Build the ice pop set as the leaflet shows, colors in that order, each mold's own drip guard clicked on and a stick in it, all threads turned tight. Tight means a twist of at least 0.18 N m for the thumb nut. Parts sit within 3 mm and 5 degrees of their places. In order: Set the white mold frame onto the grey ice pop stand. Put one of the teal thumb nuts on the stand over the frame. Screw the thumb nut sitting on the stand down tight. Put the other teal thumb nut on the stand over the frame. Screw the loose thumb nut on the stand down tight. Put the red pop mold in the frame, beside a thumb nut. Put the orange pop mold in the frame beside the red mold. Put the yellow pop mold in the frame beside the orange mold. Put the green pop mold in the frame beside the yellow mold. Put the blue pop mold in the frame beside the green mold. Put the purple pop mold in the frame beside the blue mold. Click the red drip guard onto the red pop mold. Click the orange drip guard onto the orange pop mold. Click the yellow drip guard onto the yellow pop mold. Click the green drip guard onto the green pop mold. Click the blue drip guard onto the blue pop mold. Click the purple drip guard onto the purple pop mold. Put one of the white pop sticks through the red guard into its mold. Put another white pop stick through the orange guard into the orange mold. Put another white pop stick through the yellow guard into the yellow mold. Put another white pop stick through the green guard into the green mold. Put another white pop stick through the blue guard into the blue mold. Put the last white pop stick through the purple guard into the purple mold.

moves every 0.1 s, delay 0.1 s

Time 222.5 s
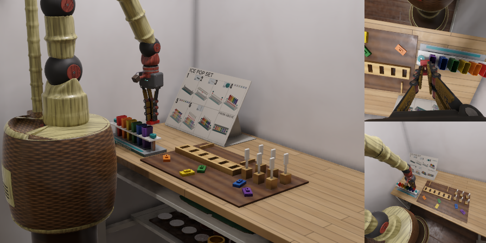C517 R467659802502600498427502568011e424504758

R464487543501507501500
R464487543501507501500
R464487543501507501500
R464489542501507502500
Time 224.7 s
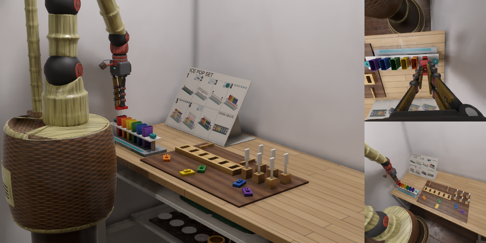C517 R435656841500600498441501580011e413508775

hold
R499498498
hold
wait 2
R500501496505500500500
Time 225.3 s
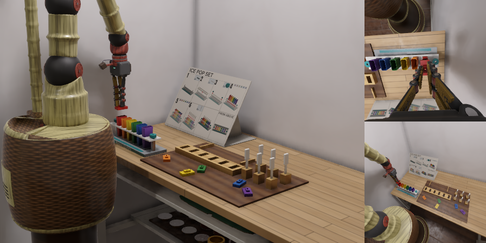C517 R435656841500600498441501580011e413508775

R500505492511500501500
R500508489516501503500
R500509489519501503500
R501510492517501502500
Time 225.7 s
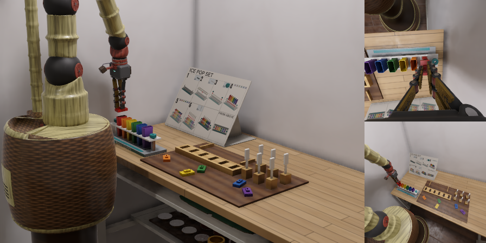C517 R435659838498599514441487580011e414506768

R501510496513500501500
R500508499507500501500
R500505499503500500500
R500502499
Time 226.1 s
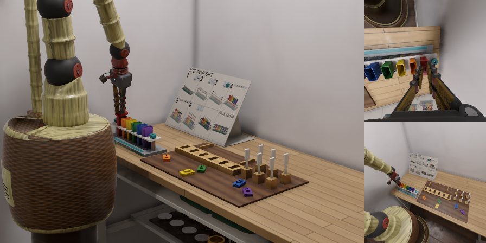C517 R435663837496596529442474577011e414510763

R499501499
R500499501
R500498503
R500498503498500500500
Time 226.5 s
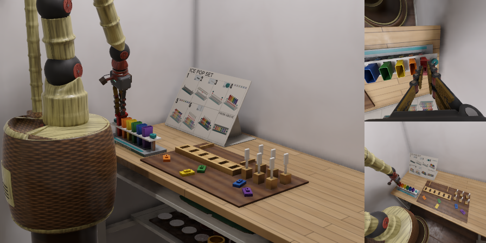C517 R435664838496596529442474577011e414511764

R499499503494500499500
R498500504489500499500
R498501505485500498500
R499502504484500498500
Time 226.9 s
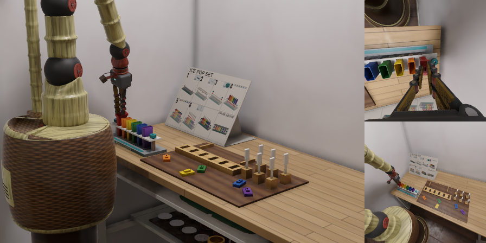C517 R435664840497598519442483579011e416509774

R499502502485500497500
R500501500489500498500
R499500498493500498500
R500500497
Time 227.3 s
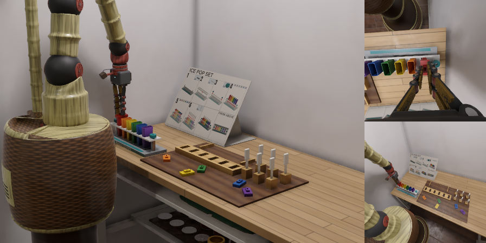C517 R435665841500600500441500581011e416511782

hold
hold
hold
R499502499
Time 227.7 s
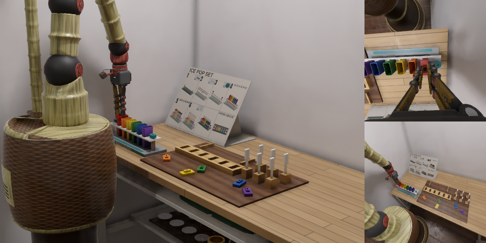C517 R435666841501600499441502581011e416511782

R498505498
R498507497
R498509496
R498510496
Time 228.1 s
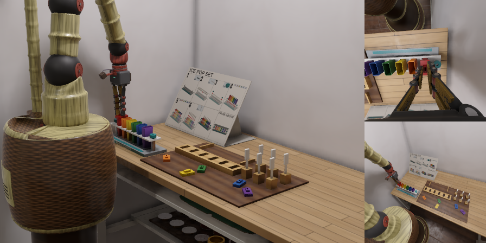C517 R435666841501600499441501581011e416511783

R498510496
hold
hold
R499507496
R499505497
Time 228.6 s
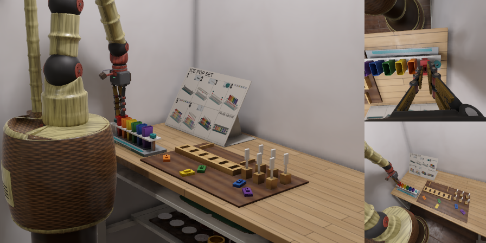C517 R435666841501600499441501581011e416512783

R499502497
R499500497
hold
hold
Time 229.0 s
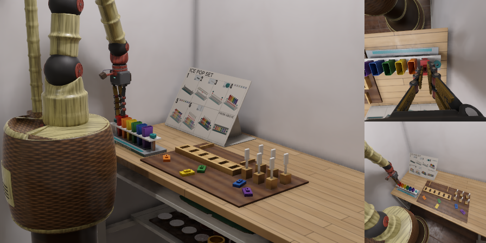C517 R435666841501600499441501581011e416511783

R499498498
hold
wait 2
R500498499501500500515
hold
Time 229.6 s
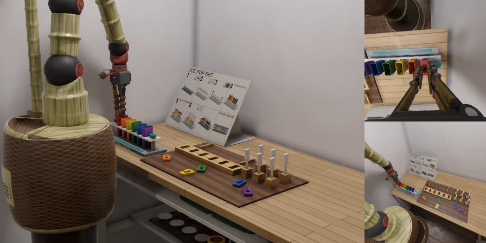C517 R435666841501600499441502581011e416511783

hold
hold
hold
hold
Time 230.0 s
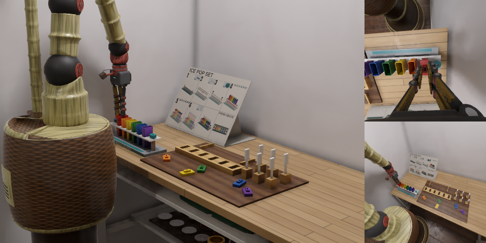C517 R435666841501600499441501581020e416511782

hold
hold
R499497498
R499493498499500500500
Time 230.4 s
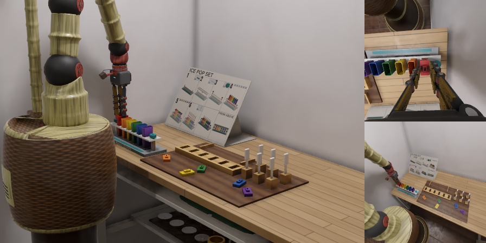C517 R435666841501600499441501581026e415511782

R501486495
R506478489500498500500
R513475479500494500500
R521479468500489500500
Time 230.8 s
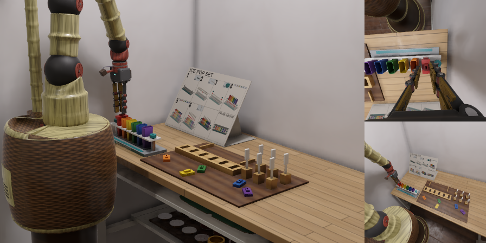C517 R437660838501600499440501580026e415507776

R527488460500486500500
R531497456500485500500
R532503454499484500500
R532505453499484499500
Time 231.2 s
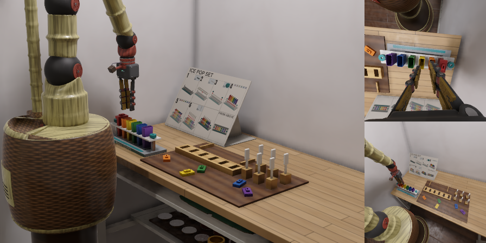C517 R448656822500600500425500567026e419503765

R532507452499484499500
R532507453500483499500
R532507452499483499500
R533506452499484499500
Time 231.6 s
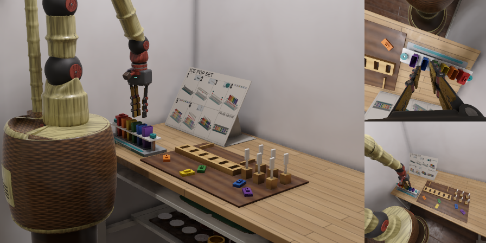C517 R461660804500600501412499547026e424503758

R532507453499484499500
R532509454499484499500
R530512455499484499500
R529515458499485499500
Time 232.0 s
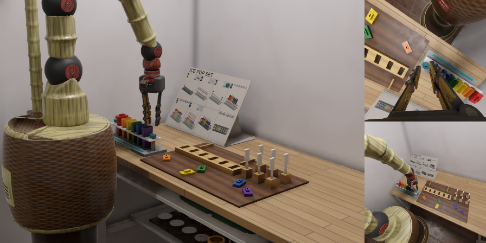C517 R474663785499600501404499526026e432504752

R526519462499486499500
R521524468499487499500
R516526476499490498500
R509526485499494498500
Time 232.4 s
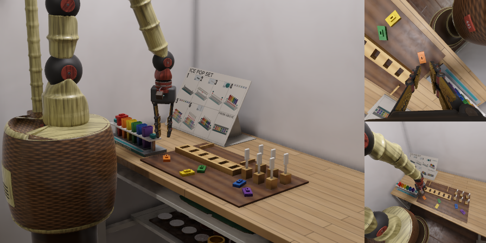C517 R484672771499600501400499507026e443509750

R505522492
R502514496
R500508498
hold
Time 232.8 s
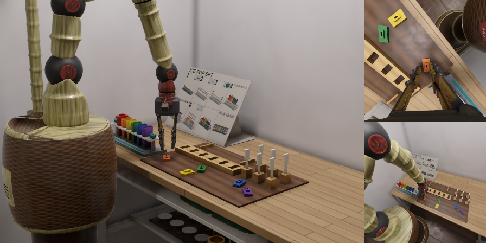C517 R486680768500600500400500504026e449514751

R499500499500500500500
R500499499
hold
hold
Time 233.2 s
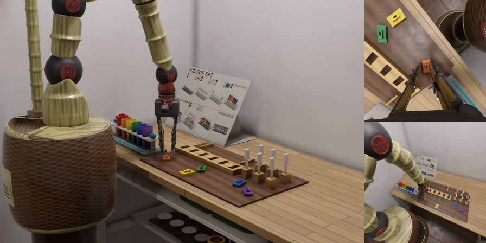C517 R486681768500600500400500504026e449514751

hold
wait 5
R498503501500497500497
R496508503500495500500
R495514503500494500500
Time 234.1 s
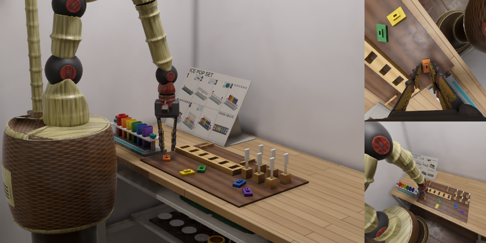C517 R485682769500600500400500501026e450515753

R497516502500495500500
R498513500500497500500
R499508499
R500503499
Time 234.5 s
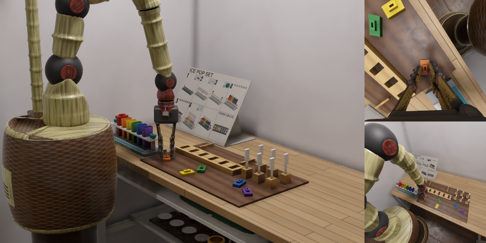C517 R484688770500600500400500496023e454520755

hold
hold
R499499499500500500483
hold
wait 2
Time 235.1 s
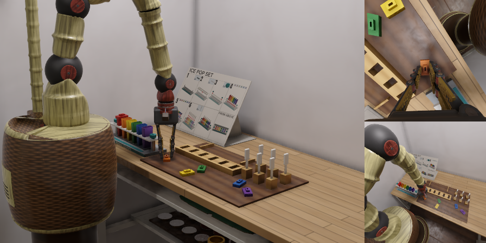C517 R484688770500600500400500496023e454520755

hold
R500499499
hold
hold
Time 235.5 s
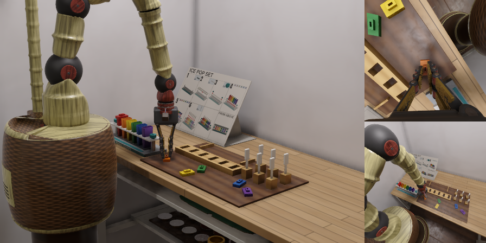C517 R484689770500600500400500496012e454520755

hold
hold
R499498499
R499494499
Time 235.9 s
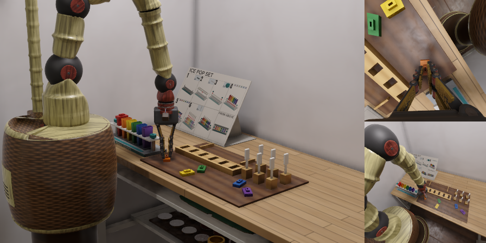C517 R484689770500600500400500496011e454520755

R499487499
R499476500501502500500
R497468502501505500500
R493463507500509500500
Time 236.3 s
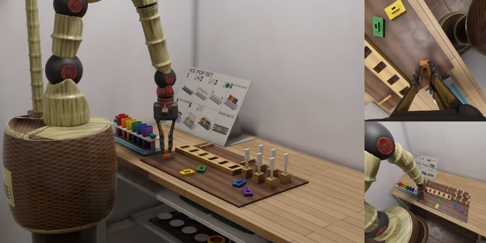C517 R484681770500600500400500499011e448514752

R489462514500513500500
R484464522500515500500
R479468528500516501500
R476472533500516501500
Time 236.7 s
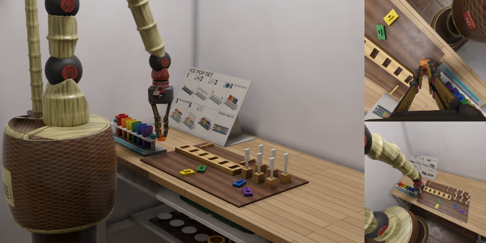C517 R478666779501600500402501518011e434505751

R473476537500517501500
R470480540501518501500
R469482542501518502500
R469482543501518502500
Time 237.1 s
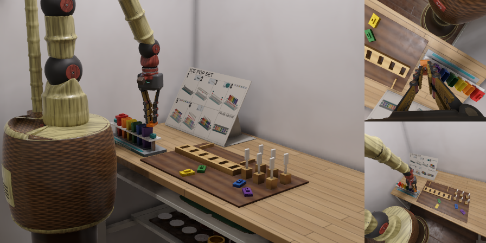C517 R467658795501600499409502542011e424502754

R468483544501518501500
R468484544501519501500
R468484543501519501500
R469486542501518502500
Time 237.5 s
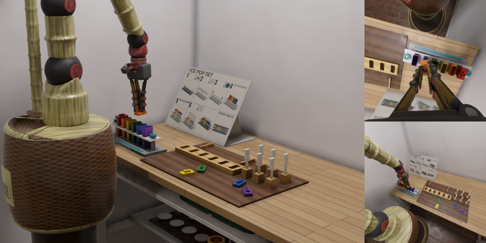C517 R455652813501600498423502564011e418500759

R470489541501517501500
R473496537501515501500
R476503532501512501500
R482510523501508502500
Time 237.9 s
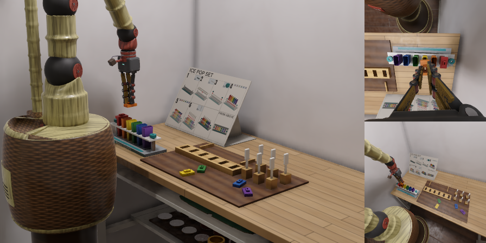C517 R444650828501600498438502578011e415502766

R488514515501504501500
R495513506
R498508502
R499503500
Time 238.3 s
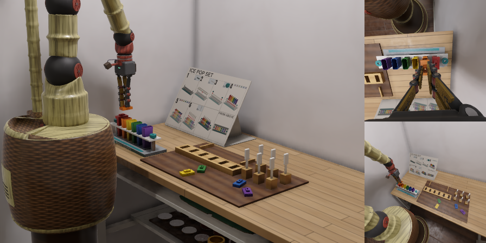C517 R441655833500600498440501580011e416505771

R499501499
hold
hold
hold
hold
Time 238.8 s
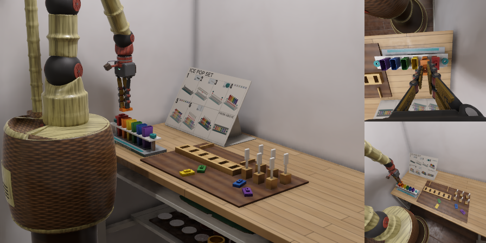C517 R441656833500600498440501580011e416505772

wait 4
R500500496503500501500
R500502494507500501500
R500505491511501502500
R500506489514501502500
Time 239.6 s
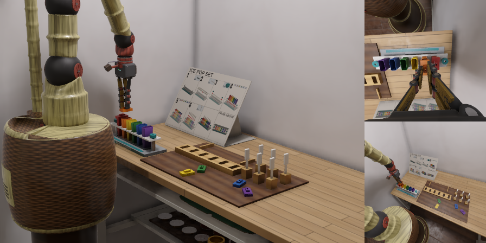C517 R441657832499600504441496580011e416504768

R501507490516500502500
R501508492516500502500
R501508495512500501500
R501507498508500501500
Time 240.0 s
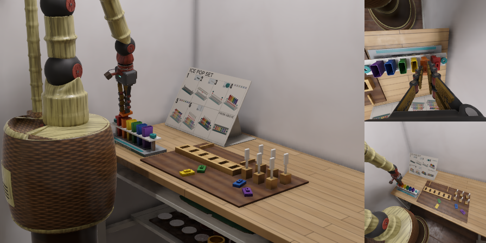C517 R441661828496597525442477578011e416506760

R500505500
R500504499
R500502499
R500500500
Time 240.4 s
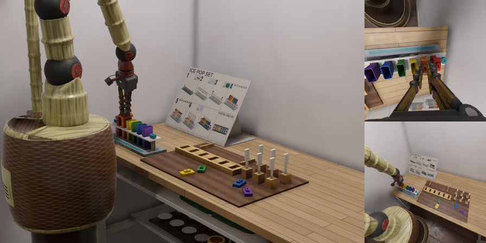C517 R441663829495595530442473577011e416509759

R499499501
R500498502
R500499503498500499500
R499499504495500499500
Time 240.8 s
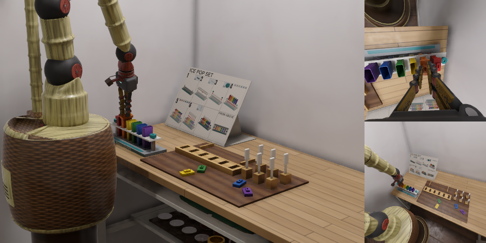C517 R442664830495595529442473577011e417509761

R498500504489500499500
R498501504485500499500
R499502505484500498500
R499502503485500497500
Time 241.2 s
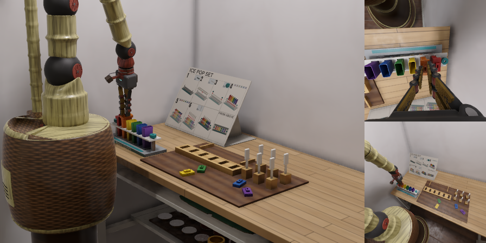C517 R441664832497599514441487580011e419506774

R499501500489500497500
R499501497493500498500
hold
hold
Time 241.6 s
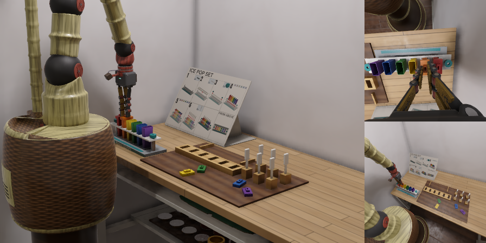C517 R441665832500600499441500581011e419508779

hold
R499502499
R499505498
R498506497
